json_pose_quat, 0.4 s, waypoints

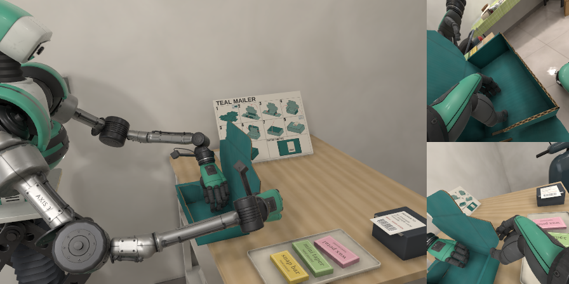R 588 -211 142, -7 86 -51, 100 8 0, 26, tips 15 26 124, 21 67 125, 4 67 125, -13 68 122, -27 69 109. L 522 21 17, -1 -1 -100, -10 100 -1, 45, tips 16 -16 124, 21 -76 125, 4 -77 125, -12 -76 122, -28 -79 110. Base. Camera 271 -985 624, 25 91 -35, 96 -28 -5
{"right": {"position": [0.588, -0.211, 0.142], "rotation": [0.364, -0.588, -0.638, -0.338], "gripper": 0.026, "thumb": [0.015, 0.026, 0.124], "index": [0.021, 0.067, 0.125], "middle": [0.004, 0.067, 0.125], "ring": [-0.013, 0.068, 0.122], "little": [-0.027, 0.069, 0.109]}, "left": {"position": [0.522, 0.021, 0.017], "rotation": [0.004, 0.048, -0.999, 0.005], "gripper": 0.045, "thumb": [0.016, -0.016, 0.124], "index": [0.021, -0.076, 0.125], "middle": [0.004, -0.077, 0.125], "ring": [-0.012, -0.076, 0.122], "little": [-0.028, -0.079, 0.110]}, "base": [0.000, 0.000, 0.000]}

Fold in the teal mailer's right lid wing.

{"right": {"position": [0.547, -0.209, 0.132], "rotation": [0.334, -0.599, -0.627, -0.369], "index": [0.021, 0.066, 0.125], "ring": [-0.012, 0.068, 0.122], "little": [-0.027, 0.070, 0.110]}, "left": {"position": [0.522, 0.021, 0.009], "rotation": [0.006, 0.047, -0.999, 0.004], "gripper": 0.028, "thumb": [0.016, -0.024, 0.124], "index": [0.021, -0.072, 0.125], "middle": [0.004, -0.075, 0.125], "little": [-0.028, -0.078, 0.109]}}
